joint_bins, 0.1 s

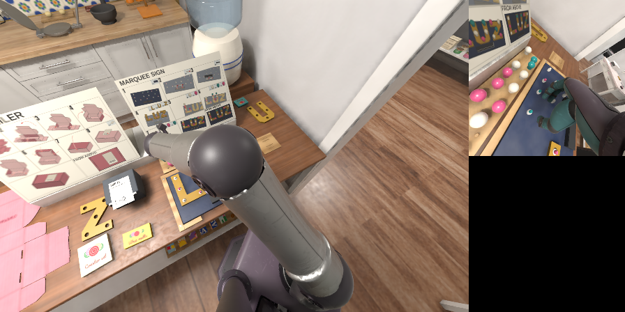R joints -80 45 -3 83 -33 72 129, 263 463 89, -1 -1 -100, 82 -58 0, 39, tips 15 20 124, 24 73 125, 6 73 125, -10 39 64, -21 39 58. Torso joints 688. Base. Camera 2 187 718, 46 22 -86, 44 -90 0

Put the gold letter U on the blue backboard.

137 129 125 125 126 122 118 101 128 128 128 128 128 128 128 128 128 128 128 129 128 128 128 128 128 128 128
